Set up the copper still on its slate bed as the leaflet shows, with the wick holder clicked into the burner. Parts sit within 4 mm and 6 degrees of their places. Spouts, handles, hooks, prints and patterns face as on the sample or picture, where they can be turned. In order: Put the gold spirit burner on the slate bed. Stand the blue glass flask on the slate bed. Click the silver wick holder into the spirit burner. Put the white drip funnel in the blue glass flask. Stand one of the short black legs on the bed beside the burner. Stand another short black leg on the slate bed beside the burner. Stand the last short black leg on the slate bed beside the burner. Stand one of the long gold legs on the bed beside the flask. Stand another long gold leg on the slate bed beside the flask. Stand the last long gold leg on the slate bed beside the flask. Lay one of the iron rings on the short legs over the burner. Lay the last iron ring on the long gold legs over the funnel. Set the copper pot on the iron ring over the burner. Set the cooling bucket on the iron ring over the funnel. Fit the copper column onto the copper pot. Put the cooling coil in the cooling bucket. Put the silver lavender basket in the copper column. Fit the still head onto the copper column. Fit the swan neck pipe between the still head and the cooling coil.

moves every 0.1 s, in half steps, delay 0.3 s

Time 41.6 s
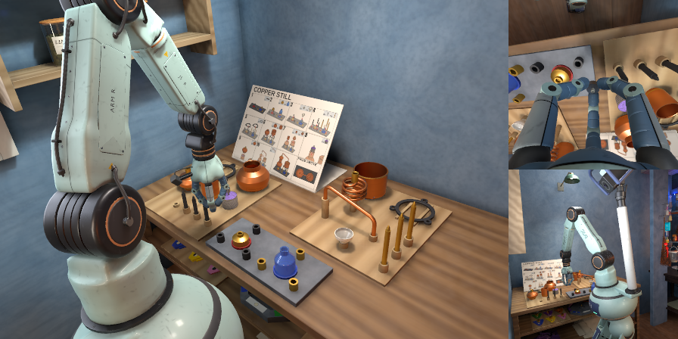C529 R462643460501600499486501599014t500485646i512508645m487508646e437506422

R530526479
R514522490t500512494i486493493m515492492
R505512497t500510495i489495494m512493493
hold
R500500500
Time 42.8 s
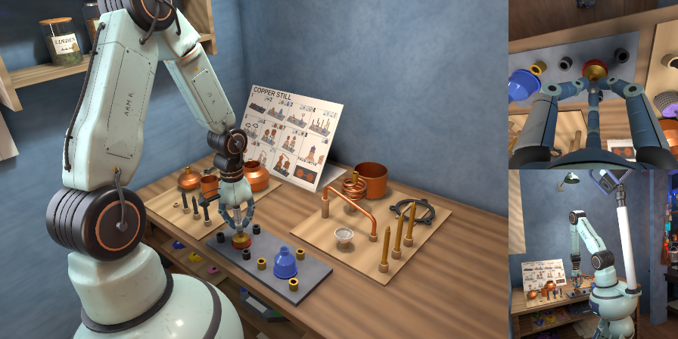C529 R478651449502600498489502599014t500485646i513508646m487508646e449511425

R500510502
R500512500
R500512500
R500512500t500511495i488494494m513493493
R500498500t500513494i485492492m516491491
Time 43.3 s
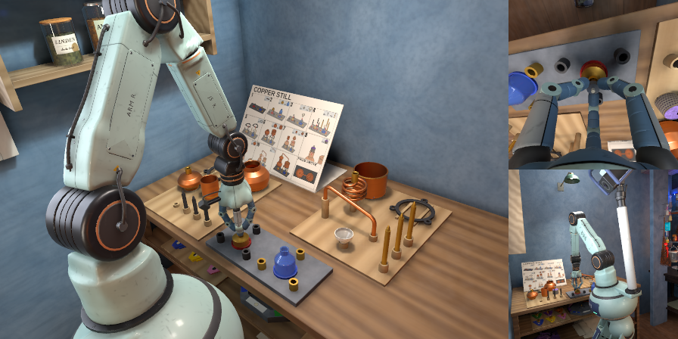C529 R478654449502600499490501599014t500485646i513508646m487508646e450512427

hold
hold
hold
hold
hold
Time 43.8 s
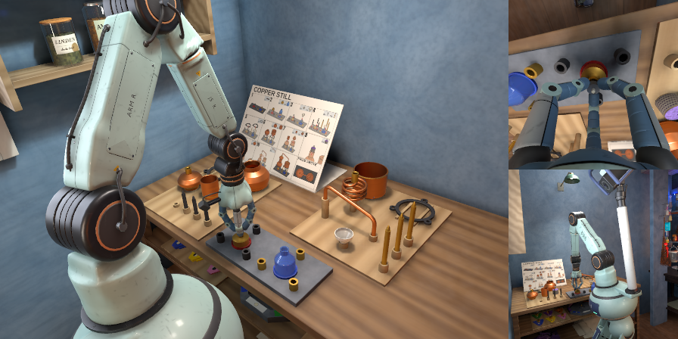C529 R478654449502600499490501599014t500485646i513508645m487509646e450512427

R500508500t500516492i481490489m520488488
R500516500t500521488i475486483m526485482
R500520500t500521487i474486482m526484481
R500522502
Rt500521488i475484482
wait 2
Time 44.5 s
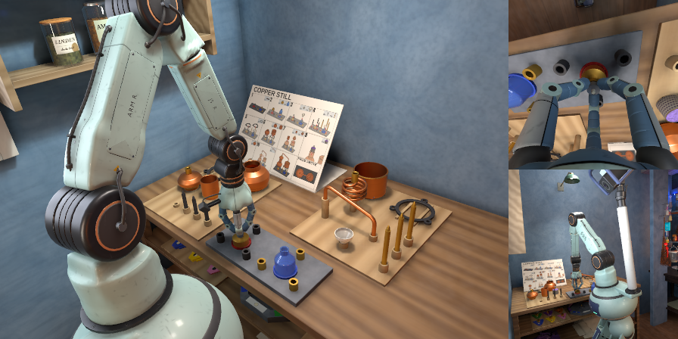C529 R478656449502600499490501599013t500486645i512508645m488509645e451513428

R500508502t500520489i477486484m524485483
R500502502t500517491i479487486m521487486
R500498500t500516492i481489488m519488488
R500496500t500515492i483490489m518489489
R500494500t500512494i486492492m515491491
Rt500509496i490494495m511493494
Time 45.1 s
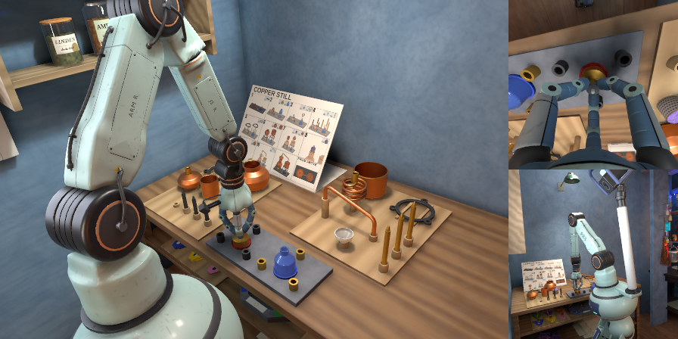C529 R478656449502600499490501599013t500485645i512508645m488508645e451514428

hold
hold
R502502502t500509496i490494495m510493495
R502504502
R500504500
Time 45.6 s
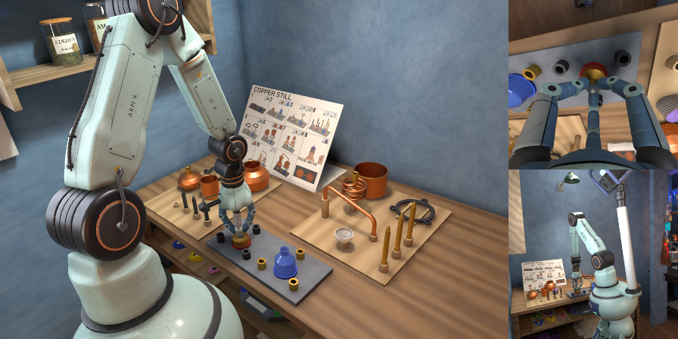C529 R478655449502600499490501599014t500485646i513508645m487508646e451513428

hold
Rm511493494
R500500500t500512495i487492493m514492492
hold
hold
hold
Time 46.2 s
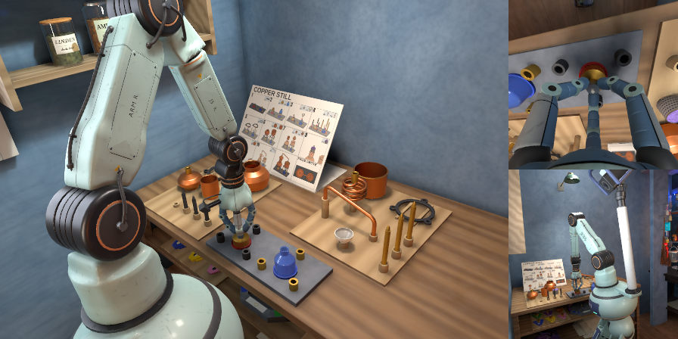C529 R478656449502600499490501599015t500485646i513508646m487508646e451513428

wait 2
Rt500507497i492495496m508494496
Rt500501499i499499499m501499499
Rt500498500i501501500m499501500
Rt500496500i503502500m497502500
Rt500496500i504502500m496502500
hold
Rt500497500
hold
Ri501500500m499500500
